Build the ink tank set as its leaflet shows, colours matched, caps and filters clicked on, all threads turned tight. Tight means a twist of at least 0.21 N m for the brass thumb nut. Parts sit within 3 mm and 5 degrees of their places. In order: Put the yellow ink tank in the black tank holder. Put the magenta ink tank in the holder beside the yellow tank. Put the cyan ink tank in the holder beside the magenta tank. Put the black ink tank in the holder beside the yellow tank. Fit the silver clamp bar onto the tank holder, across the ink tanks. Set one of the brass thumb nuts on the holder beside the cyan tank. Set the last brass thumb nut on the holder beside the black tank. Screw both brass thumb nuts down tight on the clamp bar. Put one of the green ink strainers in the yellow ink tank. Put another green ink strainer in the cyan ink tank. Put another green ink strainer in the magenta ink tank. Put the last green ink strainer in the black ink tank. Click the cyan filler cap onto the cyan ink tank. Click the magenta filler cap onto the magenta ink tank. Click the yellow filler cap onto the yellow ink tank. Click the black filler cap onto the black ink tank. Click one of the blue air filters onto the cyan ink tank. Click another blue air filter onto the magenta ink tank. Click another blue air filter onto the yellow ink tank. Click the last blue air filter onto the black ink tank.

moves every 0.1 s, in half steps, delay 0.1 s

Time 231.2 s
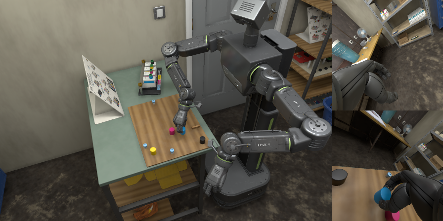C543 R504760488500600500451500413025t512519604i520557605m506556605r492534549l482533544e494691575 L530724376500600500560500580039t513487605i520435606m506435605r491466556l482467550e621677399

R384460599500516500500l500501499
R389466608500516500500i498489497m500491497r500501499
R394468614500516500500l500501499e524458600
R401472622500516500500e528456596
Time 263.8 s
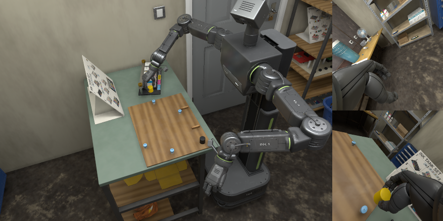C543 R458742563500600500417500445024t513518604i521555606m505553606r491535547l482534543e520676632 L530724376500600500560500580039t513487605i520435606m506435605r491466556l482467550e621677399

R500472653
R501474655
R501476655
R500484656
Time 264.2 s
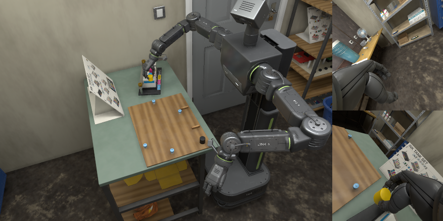C543 R458737586500600499417500445024t513518604i521555606m505553606r491535547l482534543e534677642 L530724376500600500560500580039t513487605i520435606m506435605r491466556l482467550e621677399

R499490655e560514523
R496496654i497488496r500501500l500501499e550514516
R496496654e535514510
R495498653e524510506
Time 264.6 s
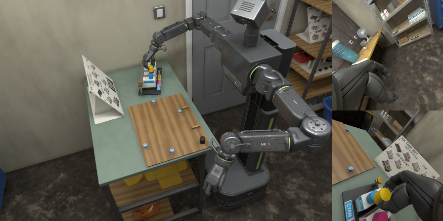C543 R457736610500600499417500445024t513518604i520555606m505553606r491536547l482535543e544679646 L530724377500600500560500580039t513487605i520435606m506435605r491466556l482467550e621677399

R495502644
R498520616
R498534582
R500534547
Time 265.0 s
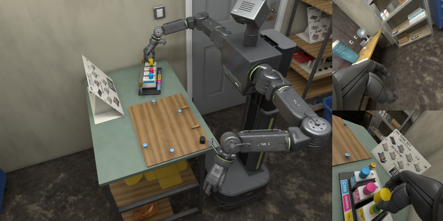C543 R456737631500600499417500445024t513518604i520555606m505553605r491536547l482535542e547680647 L530724377500600500560500580039t513487605i520435606m506435605r491466556l482467550e621677399

hold
hold
hold
hold
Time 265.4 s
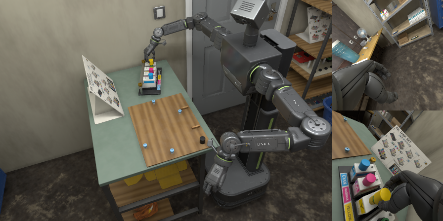C543 R456741635500600500417500445024t513518604i520555606m505553605r491536547l482535542e546680647 L530724377500600500560500580039t513487605i520435606m506435605r491466556l482467550e621677399

hold
hold
hold
R502498496
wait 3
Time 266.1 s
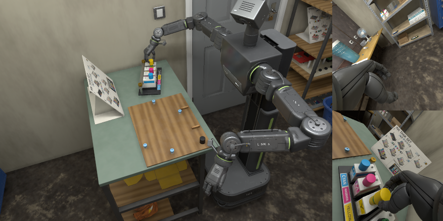C543 R456741635500600500417500445024t513518604i520555606m505553605r491536547l482535542e546680647 L530724377500600500560500580039t513487605i520435606m506435605r491466556l482467550e621677399

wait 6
R502502499
R502506499
R502514499
R503520500
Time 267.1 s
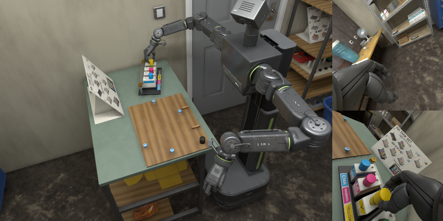C543 R456741634500600500417500445024t513518604i520555606m505553605r491536547l482535542e546680647 L530724377500600500560500580039t513487605i520435606m506435605r491466556l482467550e621677399

R503522500
R503520500
R503516500
R502512499
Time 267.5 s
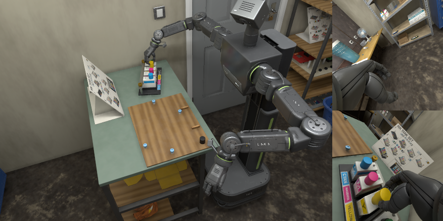C543 R456745634500600500417500445024t513518604i520555606m505553605r491536547l482535542e545680646 L530724377500600500560500580039t513487605i520435606m506435605r491466556l482467550e621677399

Rt501522494m500490496
hold
hold
hold
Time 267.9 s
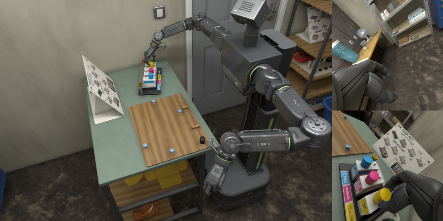C543 R456746634500600500417500445024t512517604i520555605m505553606r491536547l482535542e544680646 L530724377500600500560500580039t513487605i520435606m506435605r491466556l482467550e621677399

R503506500
R503514500
R503522500
R501524502
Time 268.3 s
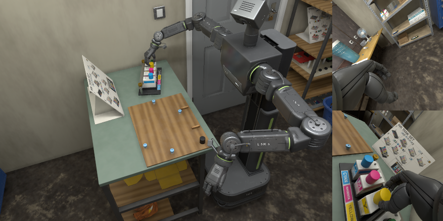C543 R456748634500600500417500445024t512518604i520555605m505553606r491536547l482535542e544680646 L530724377500600500560500580039t513487605i520435606m506435605r491466556l482467550e621677399

R500520500
R502516499
R503514500
hold
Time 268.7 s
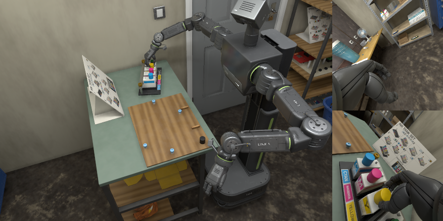C543 R456750634500600500417500445024t512517604i519555605m505553605r491536547l482535542e543680646 L530724376500600500560500580039t513487605i520435606m506435605r491466556l482467550e621677399

R501506502
R503498500
R503492500
R503488500
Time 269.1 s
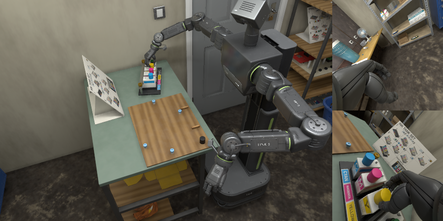C543 R456750634500600500417500445024t512517604i519554605m505553605r491536547l482535542e543680645 L530724376500600500560500580039t513487605i520435606m506435605r491466556l482467550e621677399

R503488500
R503488500
hold
R502490499
hold
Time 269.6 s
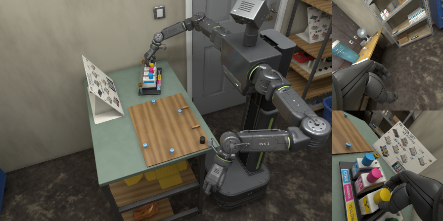C543 R456749634500600500417500445024t512517604i519555605m505553606r491536547l482535542e544680646 L530724377500600500560500580039t513487605i520435606m506435605r491466556l482467550e621677399

hold
R502492499t501512498i499494498m500495498
R502494499t499500500i500500501m499500500
Rt500499500i500501500m500501500
R503492497t500499500i500502500m500502500
R504488499t500499500m500503500
R505480496t500498500i500503500m500503500
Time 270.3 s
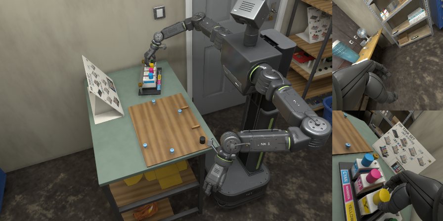C543 R456748634500600500417500445029t512515605i520557606m505555606r491536547l482535542e543680646 L530724377500600500560500580039t513487605i520435606m506435605r491466556l482467550e621677399

R510462484500496500500t500493499i500509499m500511499r500498502l500499503
R519448466500494500500t500489499i500514499m500515499r500499503
R535452432500486500500t501492500i500512500m500513500r500498506l501498505
R543468399500480500500t501498500l500499502
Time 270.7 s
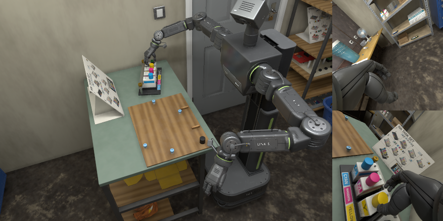C543 R457744632500600500417500444044t512508604i520565605m505565605r491535549l481534545e546680647 L530724377500600500560500580039t513487605i520435606m506435605r491466556l482467550e621677399

R539484371500474500500m501503500r500500503l501498503
R523494356500472500500t500502500r500500502
R502498350499470498500r500500502l501499502
R485500348499468498500l500500501
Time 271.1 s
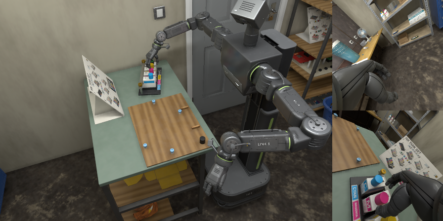C543 R462740616500600500424500435054t513506604i520572606m505572606r492534554l482532548e549680647 L530724377500600500560500580039t513487605i520435606m506435605r491466556l482467550e621677399

R480504348497468500500
R480508348497470500500l500501501
R487514347498474501500
R493518347498476501500e407488445 Le501500502
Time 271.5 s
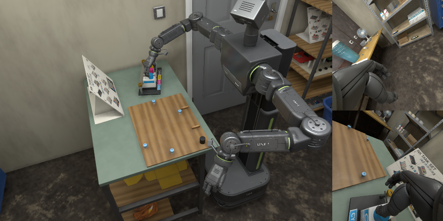C543 R459741592500600500436500423053t513506604i520572606m506572605r492534555l482532549e537678643 L530724376500600500560500580039t513487605i520435606m506435605r491466556l482467550e621677399

R500520347498476501500
R504520348498478501500
R512520349500478500500
R520520348500480500500e420494426
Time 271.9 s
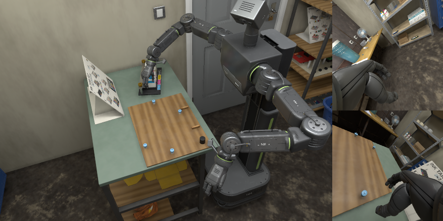C543 R458744569500600500446500416053t513506604i520572606m506572605r492534555l482533550e523676634 L530724376500600500560500580039t513487605i520435606m506435605r491466556l482467550e621677399

R531518349500480500500e423494421
R538518351498480501500e428494417
R547518354498482501500e433494413
R553518357498482501500e437496409
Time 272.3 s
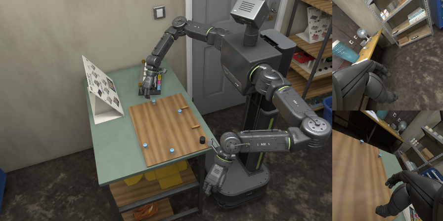C543 R461747546500600501456501410053t513506604i520572606m506572605r492534555l482533550e511676623 L530724376500600500560500580039t513487605i520435606m506435605r491466556l482467550e621677399

R563516359498482501500e442502405
R569516364497482500500e448508403
R577516368497482500500e455508405
R584516373497482500500
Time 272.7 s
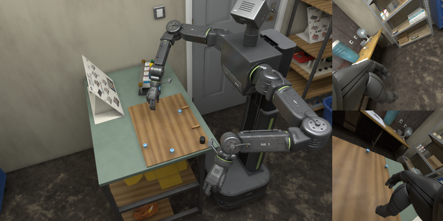C543 R469750524500600501464501407053t513506604i520572606m506572605r492534555l482533550e502675609 L530724376500600500560500580039t513487605i520435606m506435605r491466556l482467550e621677399

R594518378498480501500
R601518384498480501500
R609520394498480501500
R616518401498480501500
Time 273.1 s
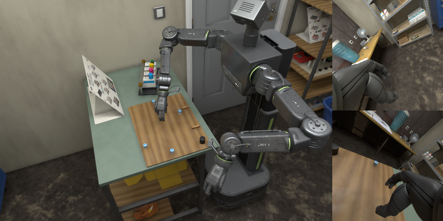C543 R483753504500600500474500403053t513506604i520572606m506572605r492534555l482533550e496678594 L530724376500600500560500580039t513487605i520435606m506435605r491466556l482467550e621677399

R623520410499480498500
R630520418499478498500e494540414
R633522426499476498500e498540413
R637524433498476501500e504544411
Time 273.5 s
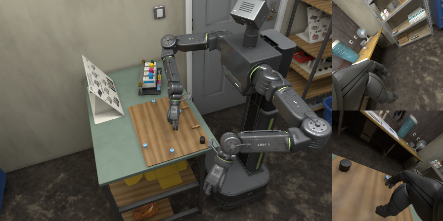C543 R501756489500600500485500401053t513506604i520572606m506572605r492534555l482533550e494684581 L530724376500600500560500580039t513487605i520435606m506435605r491466556l482467550e621677399

R637526443498474501500
R634526451497474500500
R614530465499476498500
R589532475499482498500
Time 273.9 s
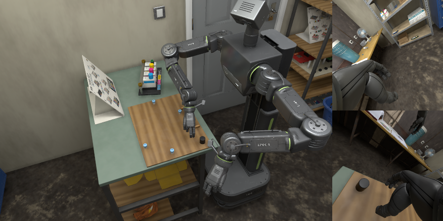C543 R521760479500600500498500400053t513506604i520572606m506572605r492534555l482533550e495691568 L530724376500600500560500580039t513487605i520435606m506435605r491466556l482467550e621677399

R555526488
R529516494
hold
hold
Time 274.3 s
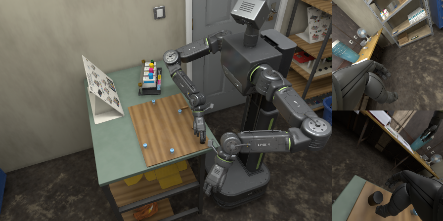C543 R532764476500600500506500400053t513506604i520572606m506572605r492534555l482533550e497697562 L530724376500600500560500580039t513487605i520435606m506435605r491466556l482467550e621677399

hold
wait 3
R499498506
hold
hold
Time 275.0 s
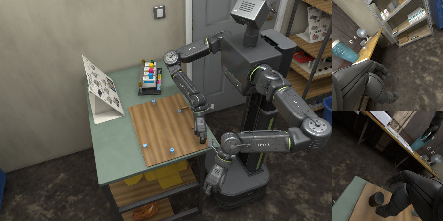C543 R533765476500600500506500400053t513506604i520572606m506572605r492534555l482533550e497697562 L530724376500600500560500580039t513487605i520435606m506435605r491466556l482467550e621677399

R501500504
hold
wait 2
R504516505t500503500i500498500m500497500
R508532506t500505500i500496500m500495500
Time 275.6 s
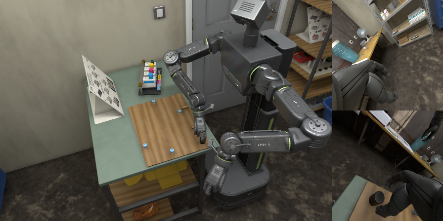C543 R532765476500600500506500400053t513506604i520572606m506572605r492534555l482533550e497697563 L530724376500600500560500580039t513487605i520435606m506435605r491466556l482467550e621677399

R508542506t500505500m500495500
R507538505t500505500i500496500m500495500
R504526505t500504500i500495500m500495500
Rt500504500i500495500m500495500
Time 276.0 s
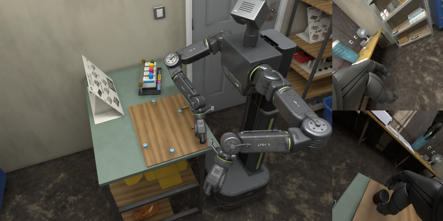C543 R533770477501600500506500400044t513512604i520568606m506567605r492534555l482533550e498701563 L530724376500600500560500580039t513487605i520435606m506435605r491466556l482467550e621677399

Rt500504500i500495500m500495500
R501502502t500504500i500495500m500494500
R501500502t500504500i500494500m500494500
Rt500504500i500494500m500494500
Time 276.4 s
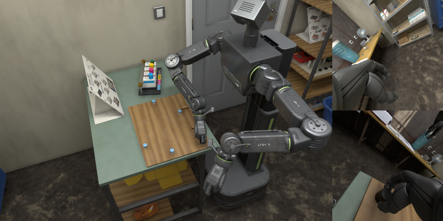C543 R533772477500600500506500400032t513516604i520562606m506560606r492534555l482533550e498702563 L530724376500600500560500580039t513487605i520435606m506435605r491466556l482467550e621677399

Rt500499500i500494500m500499500
Ri500494500
Rt500506499i500497499m500496499
Rt501516497i500495498m499492497r500500498l500500498
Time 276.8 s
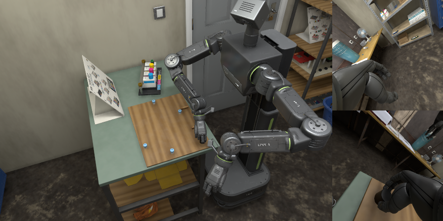C543 R533772477500600500506500400029t513515605i520556606m506558606r492534555l482533550e498702563 L530724376500600500560500580039t513487605i520435606m506435605r491466556l482467550e621677399

Rt501519496i499495498m499492497
Rt501517496r500500497l501500498
R500496503i499493498m500492497l501501498
R497480503r500500498e493480498
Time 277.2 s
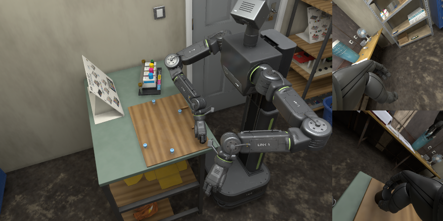C543 R533772477500600500506500400025t513518604i520556605m505556605r492534553l482533548e498703563 L530724376500600500560500580039t513487605i520435606m506435605r491466556l482467550e621677399

R487460506500504500500r500500498l500500498e488466505
R457448515500512500500e484456521
R424442524500522500500r500500498l500500498e481448542
R393446534500530500500e482448559
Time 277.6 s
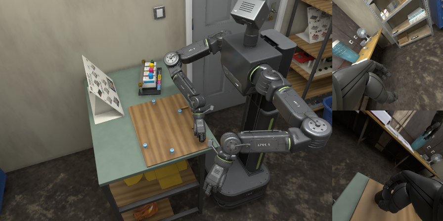C543 R531768477500600500504500400025t513518604i520556605m505556605r492534551l482533546e497699564 L530724376500600500560500580039t513487605i520435606m506435605r491466556l482467550e621677399

R374452542500534500500r500501498l500501498e485450567
R366458552500536500500e489450574
R365462563500534500500
R367464572500534500500r500501499l500501499
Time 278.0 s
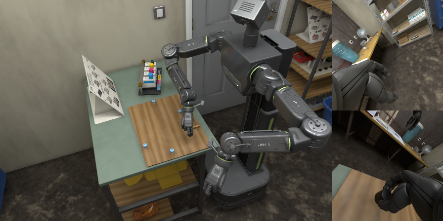C543 R514760483501600500488500401025t513518604i520556605m505556605r492535549l482534544e494691574 L530724376500600500560500580039t513487605i520435606m506435605r491466556l482467550e621677399

R371466579501532502500
R375468588501530502500
R383470597501528502500
R392472608500526500500t502516496r500501499e519462588
